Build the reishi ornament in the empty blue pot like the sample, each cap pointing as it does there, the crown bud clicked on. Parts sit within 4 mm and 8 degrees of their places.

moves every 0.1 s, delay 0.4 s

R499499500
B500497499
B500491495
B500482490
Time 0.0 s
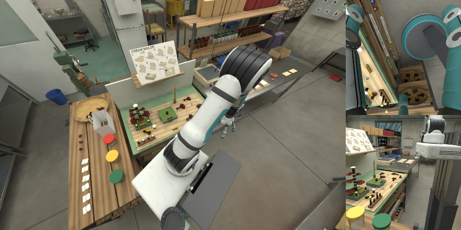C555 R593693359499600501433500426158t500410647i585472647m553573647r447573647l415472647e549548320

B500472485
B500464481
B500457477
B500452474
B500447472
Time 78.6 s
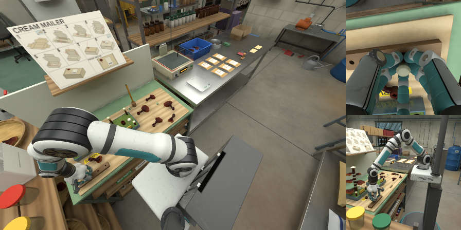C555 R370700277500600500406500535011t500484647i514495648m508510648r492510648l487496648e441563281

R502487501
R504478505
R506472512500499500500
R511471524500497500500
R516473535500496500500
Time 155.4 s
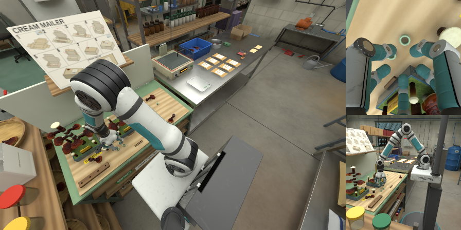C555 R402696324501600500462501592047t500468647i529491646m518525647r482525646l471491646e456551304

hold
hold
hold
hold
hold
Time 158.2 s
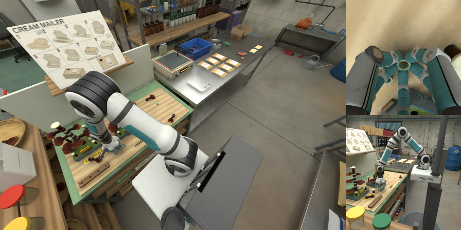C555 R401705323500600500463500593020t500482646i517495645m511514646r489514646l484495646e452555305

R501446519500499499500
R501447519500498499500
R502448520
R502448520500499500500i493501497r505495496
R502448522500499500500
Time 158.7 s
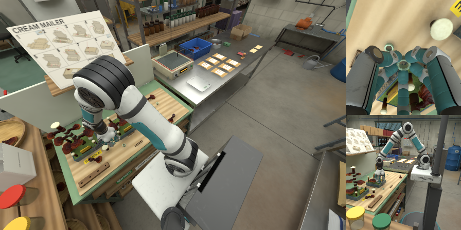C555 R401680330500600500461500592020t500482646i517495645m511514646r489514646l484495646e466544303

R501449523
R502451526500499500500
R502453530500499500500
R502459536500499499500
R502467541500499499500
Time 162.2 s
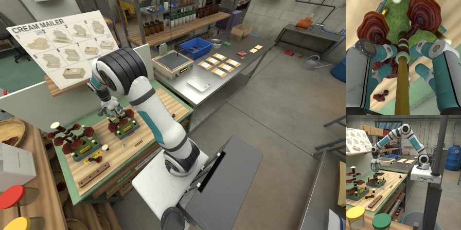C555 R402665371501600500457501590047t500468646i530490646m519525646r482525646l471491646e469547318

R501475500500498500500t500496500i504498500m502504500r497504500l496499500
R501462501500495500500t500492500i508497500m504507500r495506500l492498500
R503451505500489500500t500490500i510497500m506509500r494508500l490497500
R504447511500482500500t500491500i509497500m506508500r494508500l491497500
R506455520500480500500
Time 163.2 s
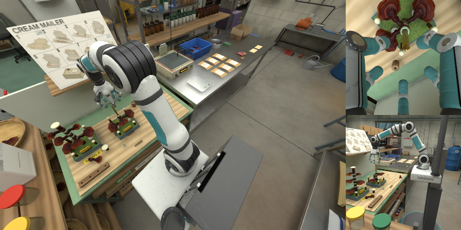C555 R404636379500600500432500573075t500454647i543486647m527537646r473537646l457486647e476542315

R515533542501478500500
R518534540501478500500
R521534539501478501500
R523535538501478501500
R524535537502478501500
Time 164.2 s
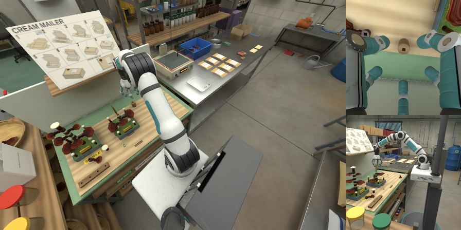C555 R423667424499600501400499500076t500454647i543486647m527537646r473537646l457486647e473564343

R531533532502478499500
R531533531500478498500
R530532529498480497500
R528529527498483497500
R522522520499489498500
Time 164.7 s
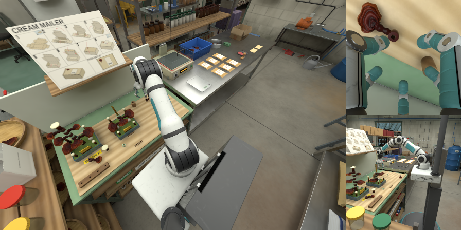C555 R438686442497600504408499460076t500454647i543486647m527537646r473537646l457486647e478577356

R514513512500495499500
R507506505
hold
hold
hold
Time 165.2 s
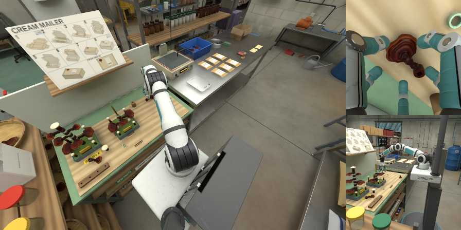C555 R451700454500600500422500438076t500454647i543486647m527537646r473537646l457486647e482596365

hold
hold
R500498498
hold
R500499498
hold
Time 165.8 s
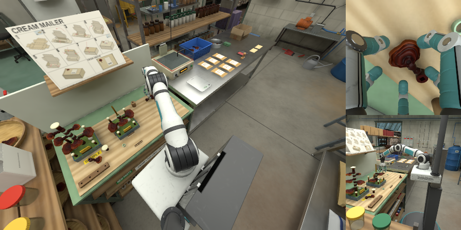C555 R452700454500600500422500438076t500454647i543486647m527537646r473537646l457486647e482597366

R500499499
Rt500501500i499501500l501500500
R500501499i498501500m500499500r501499500l502500500
R501504499t500504499i493502498m496495499r504495499l507502498
R501509499t500501500i499500500m499499500r501499500l501500500
R502514499500501500500t500502500i497501500m498498500r501498500l503501500
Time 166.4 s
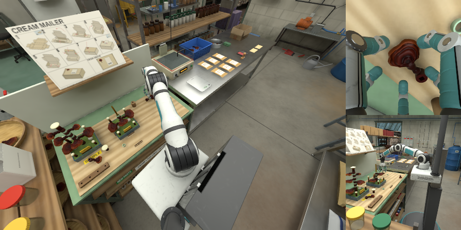C555 R452700454500600500422500438076t500454647i543486647m527537646r473537646l457486647e482597365

R501514499t500499501i501500501m501501501r499501501l499500501
R501510499t500503500i497501500m499498500r502498500l503501500
R500504499t500506500i494502500m496495500r504495500l506502500
Rt500510500i491503500m494492500r506492500l509503500
Rt500511500i489504500m493491500r507491500l511503500
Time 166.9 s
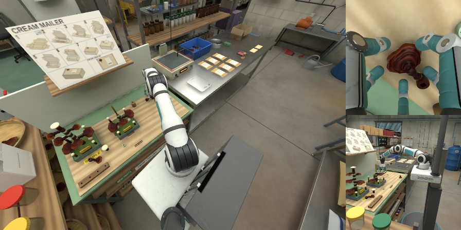C555 R452706454500600500421500438070t500457646i540487647m525535646r474535646l460487647e482601366

Rt500511500i489504500m493491500r507491500l511504500
Rt500500499i498501499m500499500r500499500l502501499
Rt500500499i494502497m498496498r501497498l506502497
Rt500500498i493503496m497495496r502496497l507503496
hold
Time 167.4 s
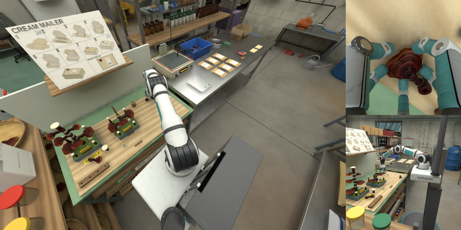C555 R452707454500600500421500438049t500469647i532489648m520528647r481527647l468489648e482601367

hold
hold
hold
R500499499
hold
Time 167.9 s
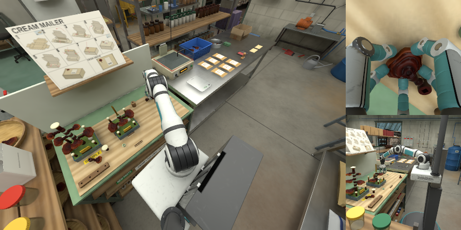C555 R452707454500600500421500438047t500470645i531489646m519527645r481525645l470489646e482601367

hold
R501494498
R500487495500502500500
R500474489500509500500t500501500i493503497m497495498r503497498l507503497
R501465482500517500500t500502500i492504497m496494498r504495498l508504497
R501458476500525500500t500503499i490504496m495493497r504495497l509504496
R500458470500531500500t500503499m494492497r505494497l510504495
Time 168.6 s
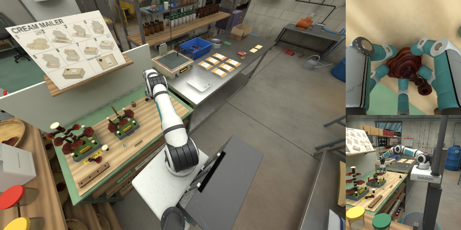C555 R452706454500600500421500439046t500470645i531489646m519527645r481525645l470489646e482599366

R498460466500533500500
R497462464500533499500
R495463463499533499500l511505496
R493464462499533500500r504495498
R490465462499533500500
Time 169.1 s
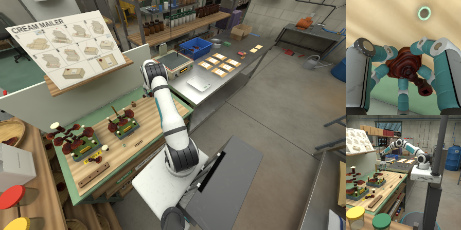C555 R452687442500600501403500476043t500473644i530488646m519525645r482524645l470489646e483574356

R487466463499533500500
R483467464499533500500
R480468465499534499500
R475469466499534499500
R472471467499533500500
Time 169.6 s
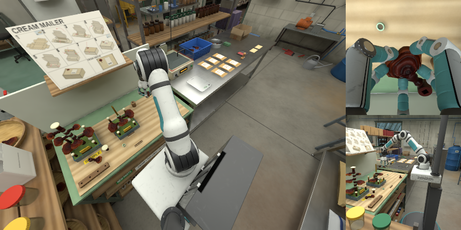C555 R447668423501600500407501537042t500474644i530488646m518525645r482524645l469488646e484554340

R470473468499533500500
R469475468499533500500
R467476469499533500500
R467478469500534501500
R466480468500534501500
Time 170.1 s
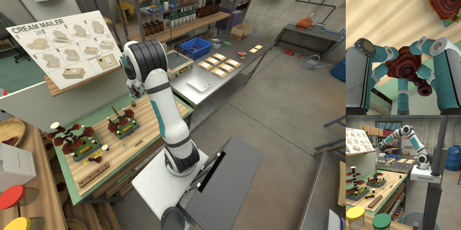C555 R434652405501600499446502584042t500474644i530488646m518525645r482524645l469488646e483545327

R466481467499533500500
R466484466499533500500
R466487465499534501500
R467492463499534501500
R469496462500533501500
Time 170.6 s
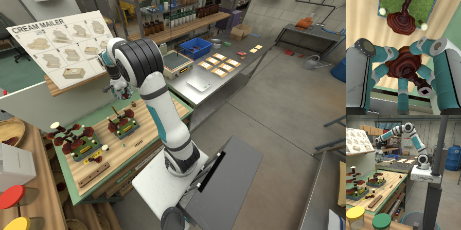C555 R416640388500600498505502600042t500474644i530488646m518525645r482524645l469488646e479542318

R471501464500529501500
R475503467499523501500
R483503476499514500500
R490501485500506500500
R496500494
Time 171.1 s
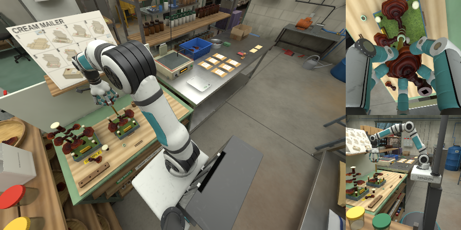C555 R397636369498600498562502579042t500474644i530488646m518525645r482524645l469488646e475541311

hold
R502499500
R502499500
hold
hold
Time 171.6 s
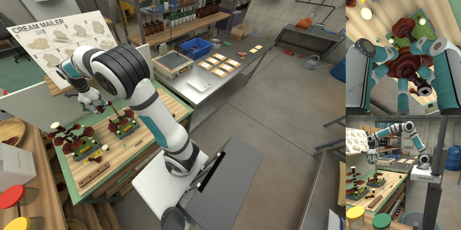C555 R390637360498600498575503567042t500474644i530488646m518525645r482524645l469488646e473542309

R502499501
R503500502
hold
hold
hold
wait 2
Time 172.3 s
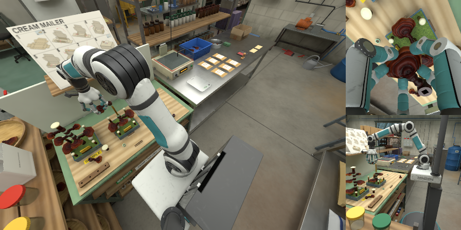C555 R390638360498600498574503567042t500474644i530488646m518525645r482524645l469488646e473542309

hold
R502500501498501502500
R503501501497502503500
R503502502496502504500
R502504501496502504500
R502507501
R502509500
R502511500
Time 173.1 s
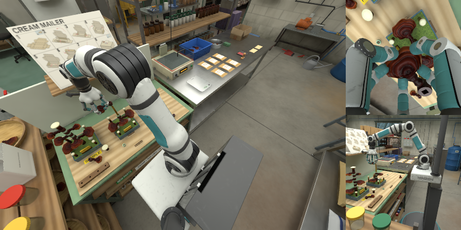C555 R390638360495600495576507565042t500474644i530488646m518525645r482524645l469488646e474542310

R502514500
R502520500
R501525500
R501527500
R502526500
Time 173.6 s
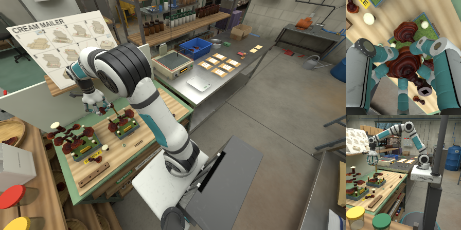C555 R390643360492599492576511564042t500474644i530488646m518525645r482524645l469488646e473543311

R502524500501500500500
R502523500
R501518500
R501512500500500500500m495494498
R501506500t500496501i495504497m498498499r501499499l506504497
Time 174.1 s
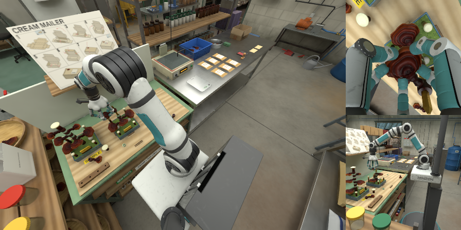C555 R390657360493599492576511564042t500474644i530488646m518525645r482524645l469488646e468546314

R502502500t500488502i504501499m503505501r496506501l496501499
R502500500t500483503i511499500m507510502r493511502l490498500
Rt500486502i512498501m507510502r492511502l488498501
R501499500i509498501r495508501
Rl496499500
